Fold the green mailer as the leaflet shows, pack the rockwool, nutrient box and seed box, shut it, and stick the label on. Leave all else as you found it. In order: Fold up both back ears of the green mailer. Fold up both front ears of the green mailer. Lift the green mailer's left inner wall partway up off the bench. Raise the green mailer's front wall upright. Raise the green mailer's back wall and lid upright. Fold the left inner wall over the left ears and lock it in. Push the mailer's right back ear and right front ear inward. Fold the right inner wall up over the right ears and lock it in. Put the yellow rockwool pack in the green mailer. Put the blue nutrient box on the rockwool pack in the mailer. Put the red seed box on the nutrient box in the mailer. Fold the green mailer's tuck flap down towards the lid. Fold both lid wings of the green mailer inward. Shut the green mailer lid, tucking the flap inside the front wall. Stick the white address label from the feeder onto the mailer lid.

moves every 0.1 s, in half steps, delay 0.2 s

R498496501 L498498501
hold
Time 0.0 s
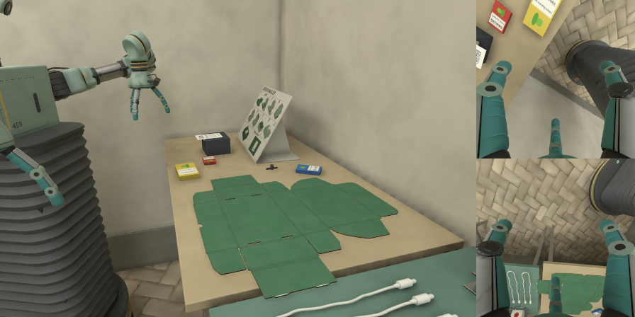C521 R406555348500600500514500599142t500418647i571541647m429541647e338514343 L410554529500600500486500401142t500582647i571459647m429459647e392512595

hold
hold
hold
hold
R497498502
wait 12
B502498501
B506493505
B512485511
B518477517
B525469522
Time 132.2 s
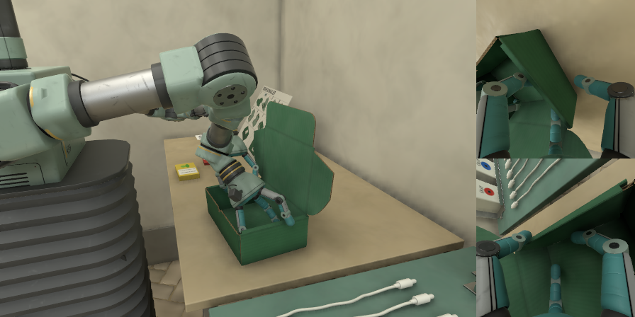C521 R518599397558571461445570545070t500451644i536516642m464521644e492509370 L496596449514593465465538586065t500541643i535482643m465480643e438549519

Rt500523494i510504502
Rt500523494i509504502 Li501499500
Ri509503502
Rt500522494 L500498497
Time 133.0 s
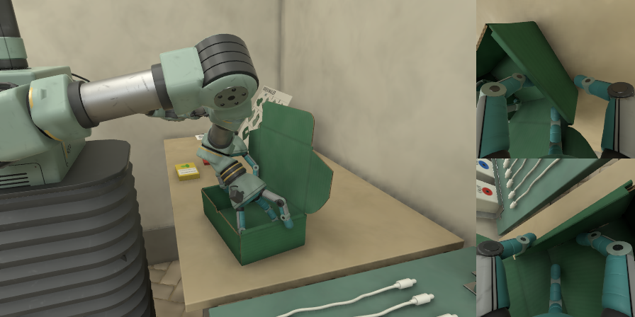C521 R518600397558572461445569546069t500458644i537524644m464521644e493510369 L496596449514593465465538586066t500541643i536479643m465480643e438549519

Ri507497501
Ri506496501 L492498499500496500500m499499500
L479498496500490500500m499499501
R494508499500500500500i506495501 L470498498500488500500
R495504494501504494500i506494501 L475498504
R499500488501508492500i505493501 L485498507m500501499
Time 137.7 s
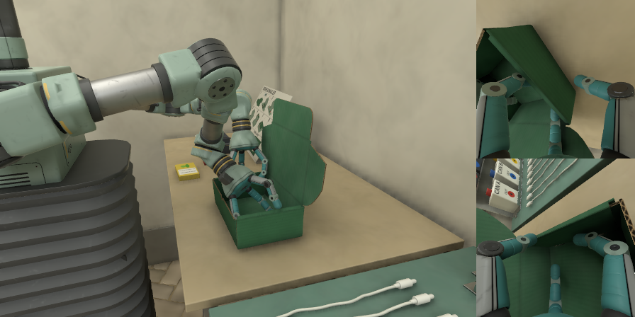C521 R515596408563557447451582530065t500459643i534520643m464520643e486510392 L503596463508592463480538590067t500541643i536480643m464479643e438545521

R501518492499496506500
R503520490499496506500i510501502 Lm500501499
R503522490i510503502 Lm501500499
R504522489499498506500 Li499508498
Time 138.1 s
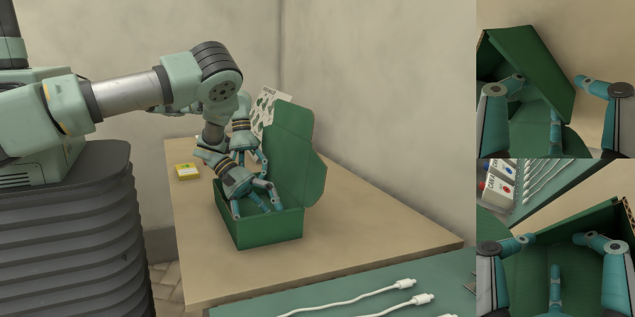C521 R515599408562559448448580529067t500456643i535517643m464520643e486512392 L503596463508592463480538590067t500541643i536478644m463479644e438545521

R506522488501498507500t500507501i509504502 Li499509498
R506524488t500510501i508504502
R506522488502498509500t500512500i508505501
R506522488502498509500t500514499i507505501 Li499510498
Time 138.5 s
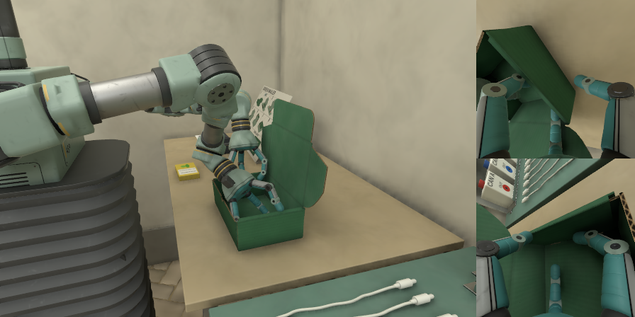C521 R515600408562558448447581527071t500451644i537518644m464520643e486513393 L503596463509592463480538590067t500541643i536478644m464479643e438545520

Rt500516499
Rt500518499 Li499511498
Rt500520498i505503500
Rt500521498
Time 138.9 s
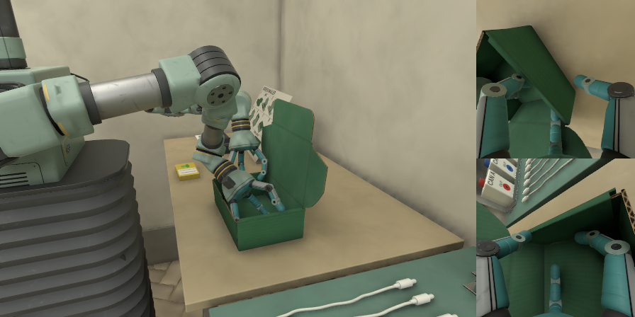C521 R515600409563558448447581526073t500450644i538521644m464520643e486514393 L503596463509592463479538590067t500541643i535478644m464479643e438545520

Rt500522497i504502500
R503518485t500523497 Li500512498
R504520482504496512500t500524496i503501500
R504520479504494512500t500525495i502500500 L499498506
R503524478503492513500t500526495
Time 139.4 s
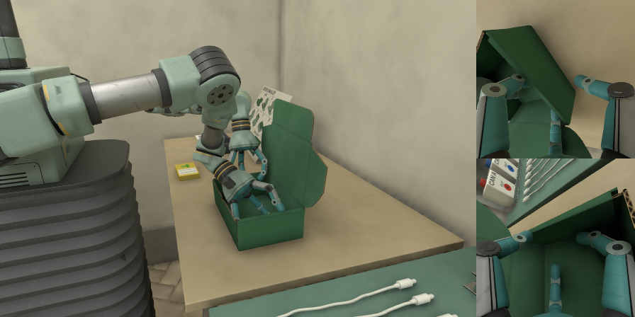C521 R515600409564557448448581526073t500452644i538523644m464520643e486513393 L503596463509592463479538590066t500541643i535478644m464479643e438545520

R504526476503494513500t500527495i502498501 L499498508
R503530475502494516500t500527495i503497501 Li500513498
R504532476502496516500t500528494i504496500
Rt500529494
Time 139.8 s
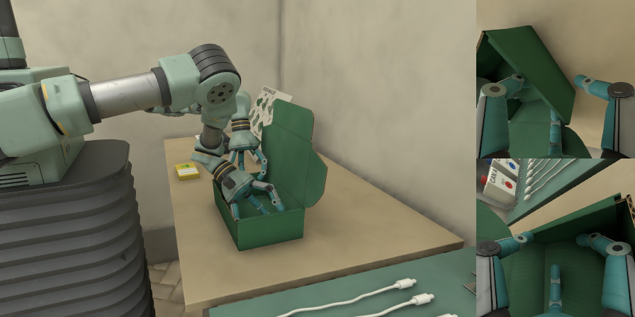C521 R515600408565557450447581523071t500453644i535524644m464520643e486513392 L503596463509592463479538590067t500541643i535477644m464479643e438545520

R506534478502498516500t500530493i505495500 Li500515497
Rt500531493 Li500516497
Rt500532493i506494501
Ri507494501 Li500517497
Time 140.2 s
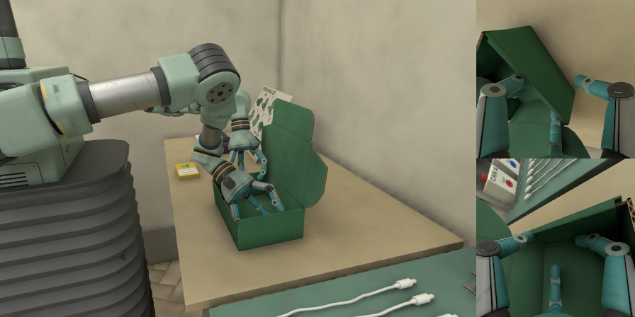C521 R515600408565557450446581522070t500453644i534524643m464520643e486513392 L503596463509592463479538590067t500541643i536477644m464479643e438545520

Rt500532492
Ri508493501
Li500518496
Rt500533491i509492500
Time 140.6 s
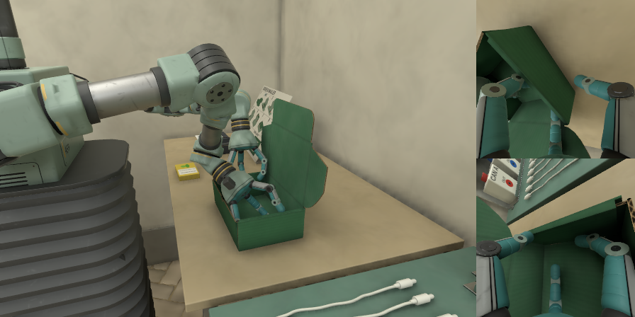C521 R515600408566557450446581522070t500453644i534524643m464520643e486513392 L503596463509592463479538590067t500541643i536477644m464479643e438545520

Li500519496
Ri509491501
Rt500533491i510490501
R504530479 Li500519496
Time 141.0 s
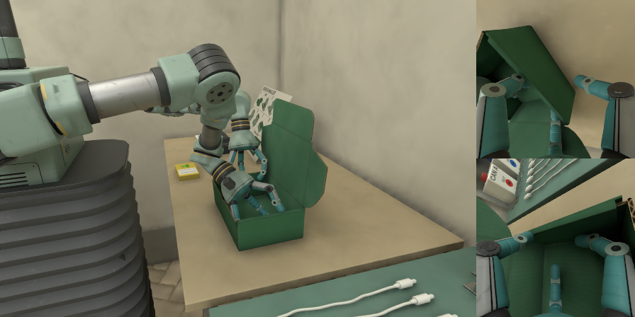C521 R515600408566557451446581522069t500454644i534524643m464520643e486513392 L503596463509592463479538590067t500541643i536478643m464479643e438545520

R502522483 L499498506
R500512490t500533490i511489500 L500498503
R498502494t500533490i511488500 L499496498i500519496
R496492501i512488500 L499494496
R495486506t500531490i512488500 L498492494m499500500
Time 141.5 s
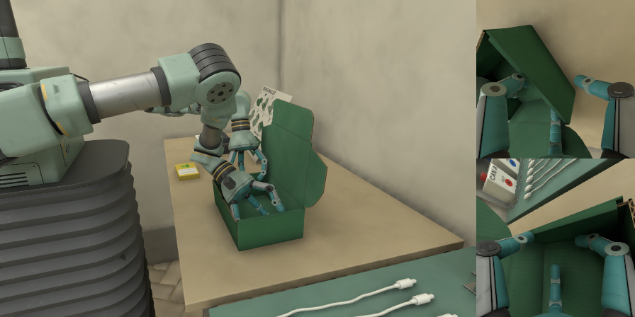C521 R515600408565558451445580523068t500455643i534523643m464520643e486512392 L503596463509592463479538590066t500541643i536480643m465479643e438545520

R497482512i513488500 L499486493
R505464514502500506500t500496502i511494501 L499468496i500513497
R509444511504502505500t500478508 L494446499i499508498
R506422505512510509500t500476508i508500501 L479430509506502501500i499504499
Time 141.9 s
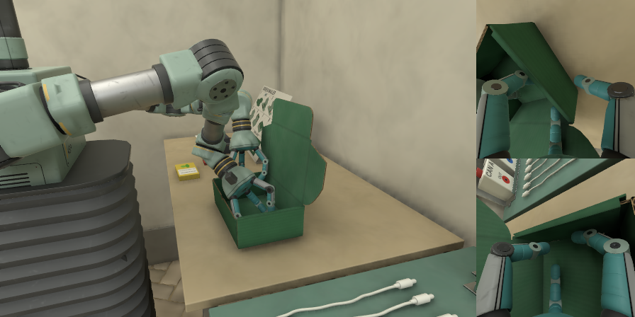C521 R515597410562561451441578523048t500485634i538512642m464520643e486509391 L504595461508592463479538590065t500541643i537489642m464479643e439544520

R502406493521520514500t500484504i506502501 L459426519508500501500i498502500
R489402473536532520500i505502501 L427440534515498503500i499501500
R473408452545540526500t500498500i505502501 L399458546519498505500i499502500
R450434422552546528500t500499500i505500501 L377472557525496509500
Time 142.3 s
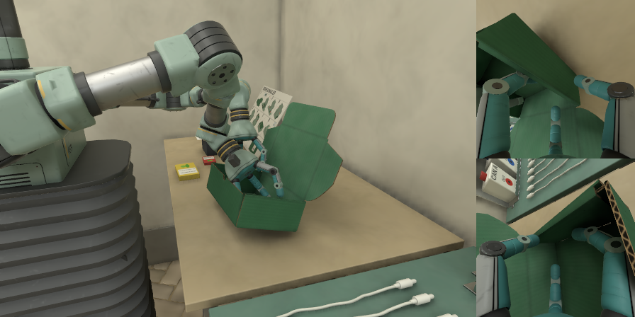C521 R516585412555568452439572533066t500460643i540515643m464520643e486499383 L500585463508593465479536591065t500541643i537486643m464479643e436537524

R429462398555550531500i508496502 L365478564527496509500i499510498
R415488378555550531500 L362478570527498509500i500517497
R411502369552550531500i515475504 L360480571527500509500i500525497
R414510367546546530500i511467503e480554282 L367480573525502509500i500538498
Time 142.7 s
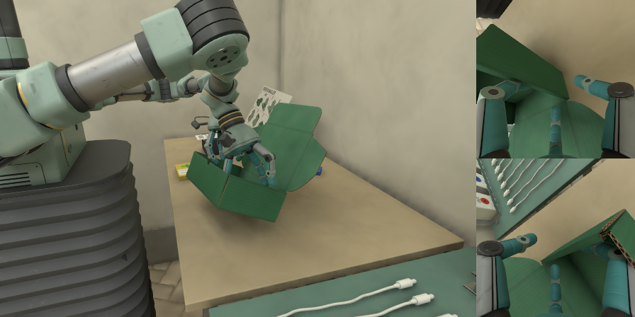C521 R506575403531589465444546568075t500459643i531544641m464521643e490495354 L481580471507598479473522594074t500541643i535460643m464479643e426531533

R415502394545540526500i499490499 L379482553522500508500i499504500
R424500412541536524500i494501499 L394486547519500508500i500493502
R435500426534532521500i492505499 L411488539518498506500i500491502
R456498450524522514500 L440492527i501494501
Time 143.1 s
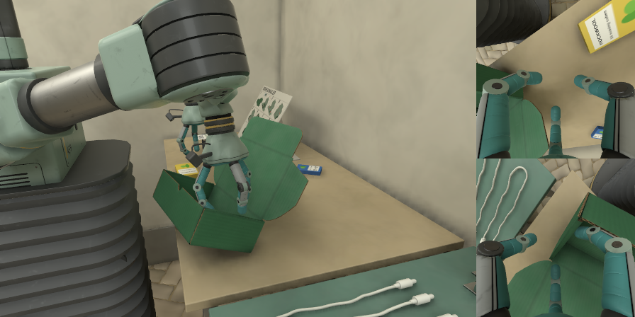C521 R491576383509599487460516590069t500459643i543515644m464520643e485505318 L460578483502600493472507596064t500541643i535487642m464479643e412526541

R478498474i497503499
Ri499501500
hold
R498498501 L498498501
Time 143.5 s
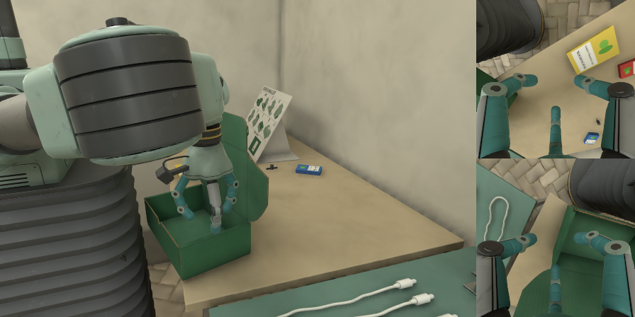C521 R484576375501600500471500596067t500459643i536520643m464520643e479509305 L450576487501600500471500596066t500541643i536480643m464479643e408524543

hold
hold
hold
R496496498 L496496498
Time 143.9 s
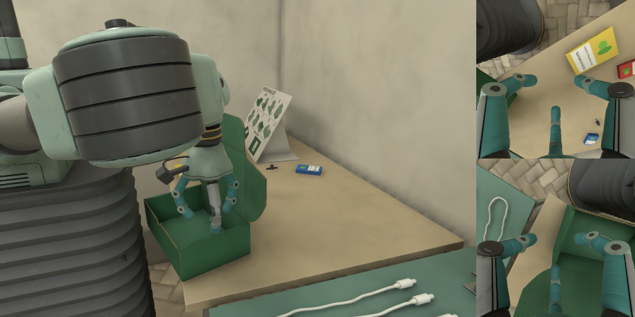C521 R484577375500600500471500596067t500459643i536520644m464520643e479509305 L450577487500600500471500596066t500541643i536480644m464479643e408524543

hold
hold
L497498500
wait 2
R499514511500488500500t500505495i493497491m507496491
R498530524500478500500t500511491i489494489m511494489
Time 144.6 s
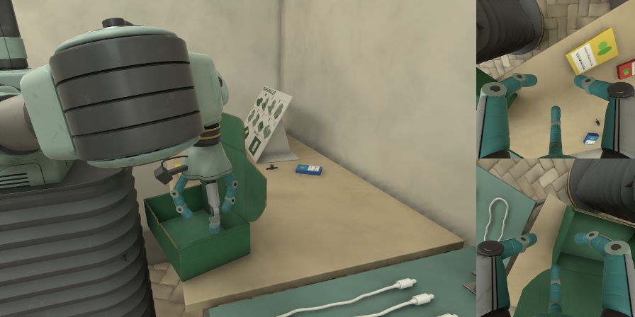C521 R484576375500600500471500596067t500459643i536520644m464520643e479509305 L450576487500600500471500596066t500541643i536480644m464479643e408524543

R500548536500466500500t500512490i490495491
R499556538500464500500t500508497i498498501m502499501
R499562531500470500500t500495503i500500499m500500499
R498566520500480500500t500499499i499499498m502499499
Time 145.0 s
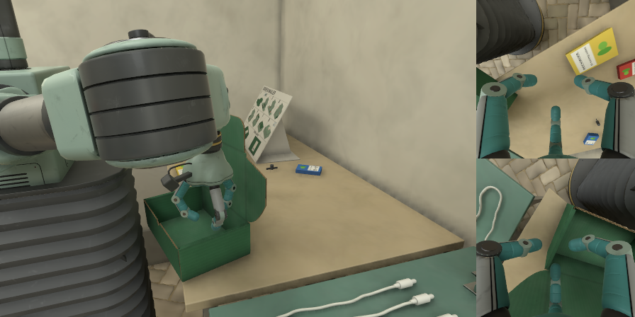C521 R484583380500600500456500590043t500471634i526515634m474515634e483512311 L450576487500600500471500596066t500541643i536480643m464479643e408524543

R497562510t500499497i499500497m501500498
R497554502t500504496i498499499m501499499
R499544498
R499536498t500502499i494496497m506496497e505516506
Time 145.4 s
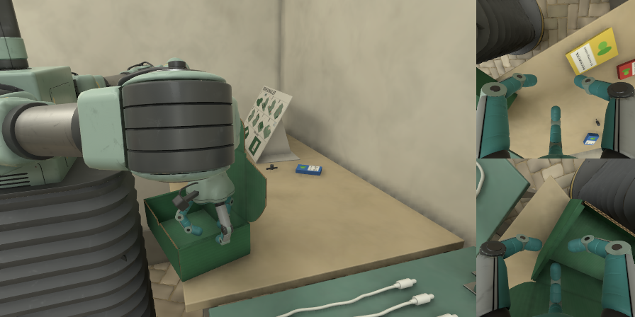C521 R484594383500600499448500586043t500469633i525515633m475515633e486518315 L450576487500600500471500596066t500541643i536480644m464479643e408524543

R499522498t500506497i488493493m513493493e503510508
Rt500502500i499500500m501500500
Rt500500501i505503502m496503502
hold
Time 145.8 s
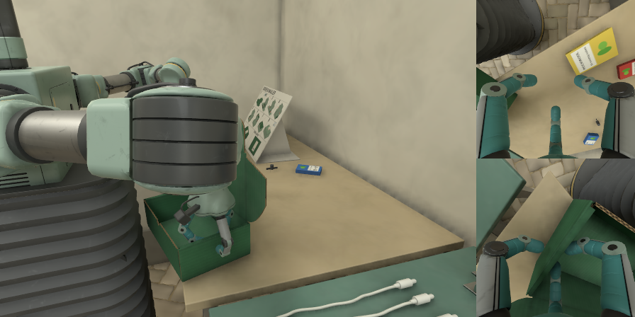C521 R484599383500600500449500586027t500474631i517510629m483510629e486521315 L450576487500600500471500596066t500541643i536480644m464479643e408524543

Ri504502502
Rm498501501
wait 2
R500498500
hold
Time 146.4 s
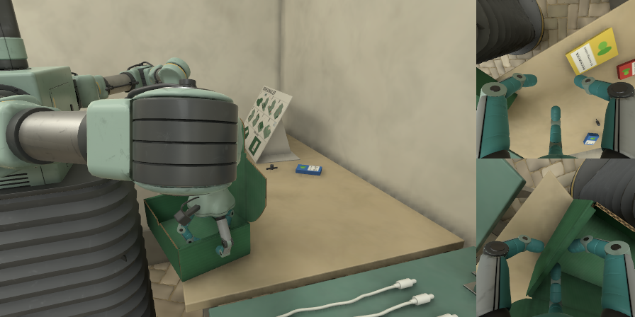C521 R484599383500600500449500586040t500472633i524514633m476514633e486521315 L450576487500600500471500596066t500541643i536480644m464479643e408524543

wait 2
Rt500505500i496498500m504498500
Rt500506500i495497500m504497500
Rm504497500
Rt500504500i495497500m504497500
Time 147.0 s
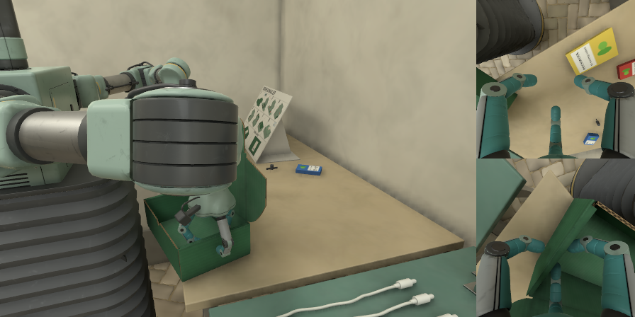C521 R484599383500600500449500586034t500476633i522513633m478513633e486521315 L450576487500600500471500596066t500541643i536480644m464479643e408524543

Ri495497500m504498500
Rt500503500i495497500m505498500
Rt500503500i495497500m505498500
Rt500504500i495497500m504497500
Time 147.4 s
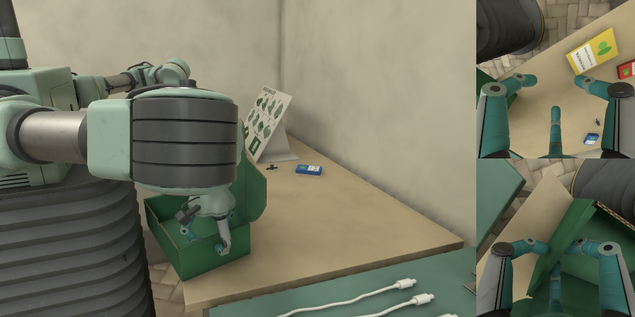C521 R484599383500600500449500586023t500480633i516509633m483510633e486521315 L450576487500600500471500596066t500541643i536480644m464479643e408524543

Rt500504500i495497500m504497500
Rt500505500i495497500m504497500
Rt500500499i500500499m505497499
Rm505497499
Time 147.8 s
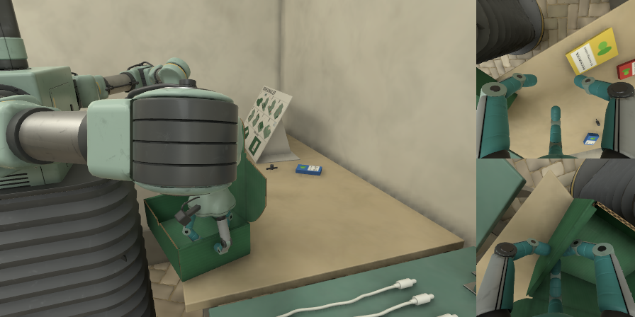C521 R484599383500600500449500586013t500484634i511507634m487507633e486521315 L450576487500600500471500596066t500541643i536480643m464479643e408524543

Ri501500499m505497499
Rm505497500
hold
Rm505496499
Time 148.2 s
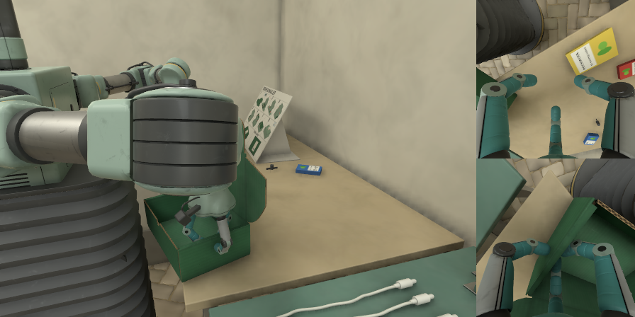C521 R484599383500600500449500586012t500482633i512507633m492506633e486521315 L450576487500600500471500596066t500541643i536480644m464479643e408524543

Rt500505498i495497497m504496496
Rt500509495i491494493m509494491
Rt500512493i487493490m512492487
Ri490494492m511492489
Rt500511494i490493492m511491490
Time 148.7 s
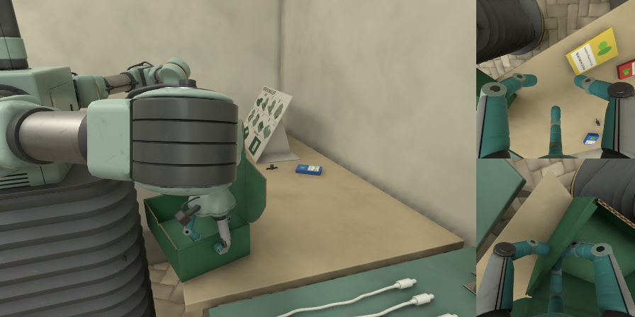C521 R484599383500600500449500586006t500484632i508505630m495505632e486521315 L450576487500600500471500596066t500541643i536480644m464479643e408524543

Rm510491491
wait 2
R506498505
R517498512500504500500
R531498524500508500500
R545496531500512500500
